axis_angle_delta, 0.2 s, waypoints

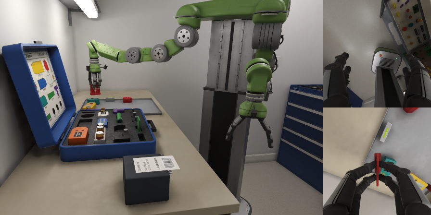R 198 -808 969, 0 -1 -100, 29 96 -1, 0, tips 18 -6 147, 18 10 147, -18 8 146, -18 -7 146. L 369 229 905, 0 0 -100, 19 -98 0, 126, tips 18 74 147, 18 -74 147, -18 -74 147, -18 74 147. Base. Camera 1199 364 1225, -82 -52 -26, -54 84 3

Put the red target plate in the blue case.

right position: 3.6 3.0 2.0; rotation: 0.02 0.01 1.00 3.5; thumb: 0.0 1.2 -0.6; index: 0.0 -1.8 -0.9; middle: 0.0 -1.5 -0.7; ring: 0.0 1.5 -0.7
left position: 0.0 0.0 0.0
base: 0.0 0.0 0.0
